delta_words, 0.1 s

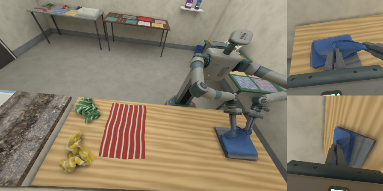R 840 775 348, 14 62 -77, 4 78 63, 6. L 966 777 339, -22 69 -69, -98 -13 18, 7. Base. Camera 1752, 8 77 63, 99 -11 0

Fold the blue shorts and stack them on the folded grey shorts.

R down 28 away 23 tipnear 2 tipleft 1 close 1 L right 1 down 28 away 23 tipnear 2 open 1 B500500500
